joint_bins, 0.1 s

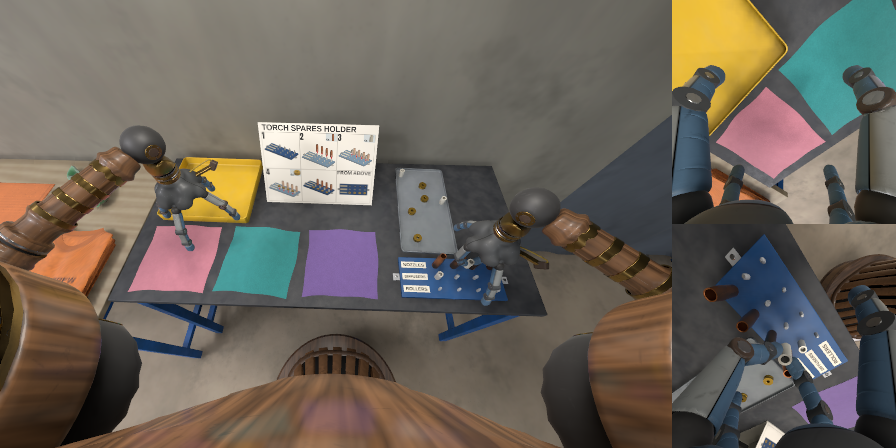R joints 94 70 -110 136 62 -91 -52, 412 -387 137, 1 0 -100, -13 99 0, 13, tips 0 -16 178, 116 0 177, 0 17 178, -116 0 177. L joints 84 67 -95 119 67 -97 125, 528 441 168, 0 0 -100, 0 -100 0, 195, tips 0 110 179, 110 0 179, 0 -110 179, -110 0 179. Torso joints 469. Base. Camera 102 2 848, 51 2 -86, 3 -100 0

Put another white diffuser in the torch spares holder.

129 126 123 125 123 131 127 0 128 128 128 128 128 128 128 128 128 128 128 128 128 128 128 128 128 128 128 255 128 128 128 128 128 128 128 128 128 128 128 128 128 128 128 128
